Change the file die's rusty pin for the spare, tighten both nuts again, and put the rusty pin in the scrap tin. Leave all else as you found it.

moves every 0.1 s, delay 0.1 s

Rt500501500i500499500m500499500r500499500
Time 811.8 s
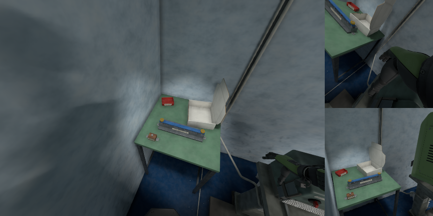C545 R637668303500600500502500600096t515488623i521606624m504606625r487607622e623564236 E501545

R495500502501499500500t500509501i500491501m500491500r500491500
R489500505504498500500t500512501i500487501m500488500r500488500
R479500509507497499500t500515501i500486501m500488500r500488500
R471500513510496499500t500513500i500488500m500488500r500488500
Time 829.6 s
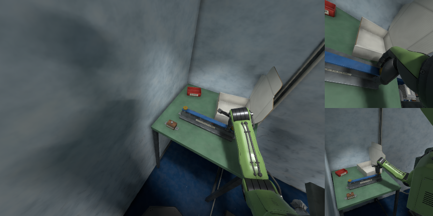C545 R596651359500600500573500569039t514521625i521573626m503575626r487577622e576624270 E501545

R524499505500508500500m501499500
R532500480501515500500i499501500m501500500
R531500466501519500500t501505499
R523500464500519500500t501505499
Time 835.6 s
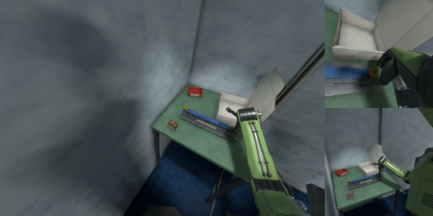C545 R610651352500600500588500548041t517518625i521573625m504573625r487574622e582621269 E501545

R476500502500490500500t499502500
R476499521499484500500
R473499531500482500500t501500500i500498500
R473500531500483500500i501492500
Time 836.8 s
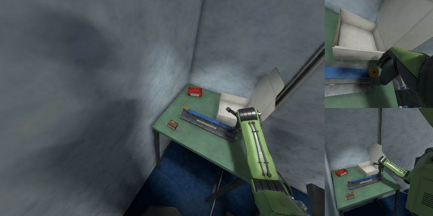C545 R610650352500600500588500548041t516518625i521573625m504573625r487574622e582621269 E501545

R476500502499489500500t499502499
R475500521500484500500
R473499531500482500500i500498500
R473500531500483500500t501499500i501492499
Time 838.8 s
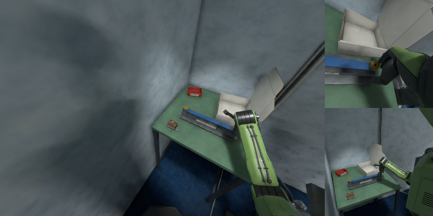C545 R603650351500600500584500555040t515521624i520579626m504573625r487574622e581623265 E501545

R472500531500483500500i501492500
R486499529i500497500
R507499524500498500500
R525500504500508500500
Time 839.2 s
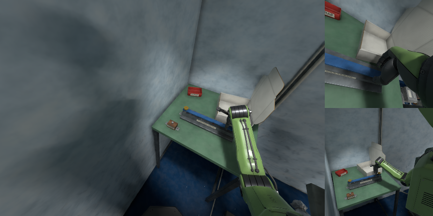C545 R597650362500600499572500569037t515521624i521573625m504573625r487574622e575623273 E501545

R532501482500515500500i500501500
R530501467501519500500
R521499464501519500500
R503499469
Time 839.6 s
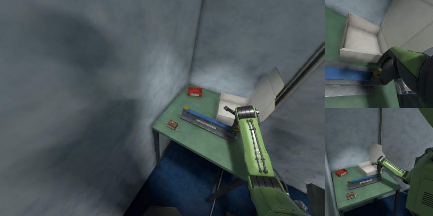C545 R608650355500600500585500553043t520515625i521573625m504573625r487574622e580621271 E501545

R486500481500500500500t496506499
R477500502499490500500t499502500
R475500521499484500500
R473499531500481500500t501500500
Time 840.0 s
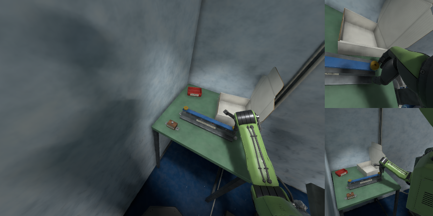C545 R603650351500600500584500554040t514521624i520578626m504573625r487574622e581623265 E501545

R472500531500482500500i501492500
R487499529i500497500
R508500523500499500500
R526500504501508500500
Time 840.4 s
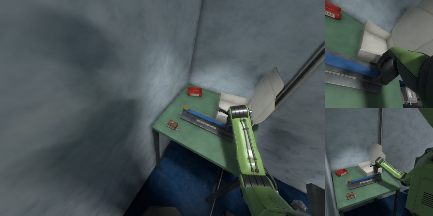C545 R597650362500600499572500569037t515521624i521573626m504573625r487574622e575623273 E501545

R531501482501515500500i500501500
R524500466500517500500
R513498463500516500500
R506498475500510500500t496503500
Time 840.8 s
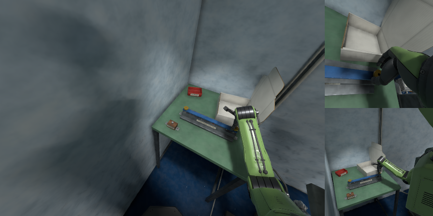C545 R607650355500600500584500554041t517518625i521573626m504573625r487574622e580621271 E501545

hold
hold
hold
R493500507500495500500t500505500i500495500m500495500r500495500
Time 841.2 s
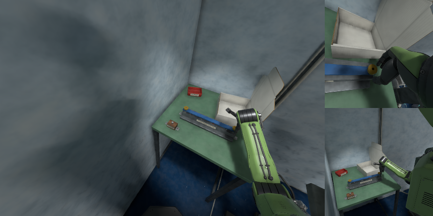C545 R608650351500600500587500549038t515520625i521573626m504573625r487574622e582622266 E501545

R488500513500491500500i500494500
R489500512500492500500t500505500i500494500m500495500r500495500
Rt500505500i500494500m500495500r500494500
Rt500505500i500494500m500495500
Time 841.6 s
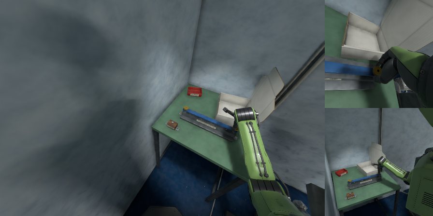C545 R605650354500600500583500556028t514525625i521568626m504568625r488568622e580622268 E501545

Rt501500500i500499500m500494500r500494500
Rt501506498i499495498m500498499r500494500
Rt502517495i499490497m500497498
R499497500t502525492i499486495m501495497
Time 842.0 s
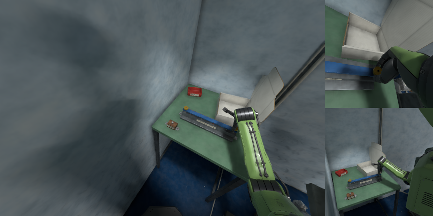C545 R604650355500600500583500556025t515526625i521566626m504565626r487561622e580622269 E501545

R500493500500501500500i500486496
R500489500i500485495m501494497
R499488500m500493497
R492491500501494498500i498484495
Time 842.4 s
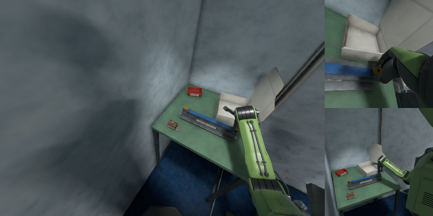C545 R604647354500600500583500556023t514528624i522566626m504565625r488559622e580622269 E501545

R485495500502488495500t503524492i498484495
R477498499503483495500t503525492
R472498500504482495500i499483495
R465498501504482496500
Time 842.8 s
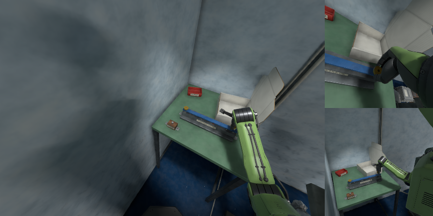C545 R598645355506600504572493569022t514528624i521566626m504565625r488559622e579624267 E501545

R461499501505483497500
R459500501505483498500
R458500501505483498500
R458500501506484499500
